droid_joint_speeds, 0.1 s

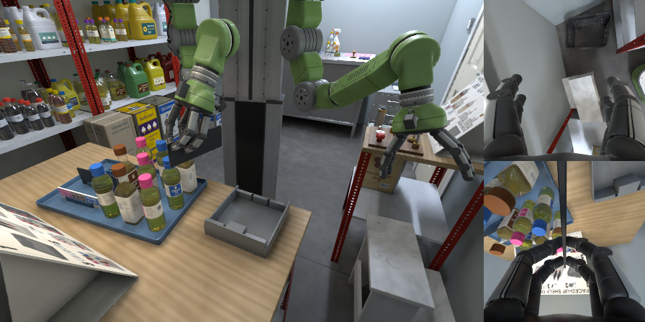R joints -35 -10 43 93 23 -140 16, 489 -60 215, 45 -28 -85, 52 86 -1, 0, tips 18 -6 146, 18 7 146, -18 7 146, -18 -6 146. L joints 40 -5 24 108 135 127 154, 421 484 173, 33 27 -91, -45 -80 -40, 126, tips 18 74 147, 18 -74 147, -18 -74 147, -18 74 147. Torso joints 818. Base. Camera 942 193 472, -83 -19 -52, -22 98 -1

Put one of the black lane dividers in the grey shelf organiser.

[-0.25, 0.39, -0.37, -0.37, -0.35, 0.70, -0.41, 1.00, 0.000, 0.000, 0.000, 0.000, 0.000, 0.000, 0.000, 0.000, 0.000, 0.000, 0.000, 0.000, 0.00, 0.00, 0.00, 0.00, 0.00, 0.00, 0.00, 0.00, 0.000, 0.000, 0.000, 0.000, 0.000, 0.000, 0.000, 0.000, 0.000, 0.000, 0.000, 0.000, 0.000, 0.000, 0.000, 0.00]
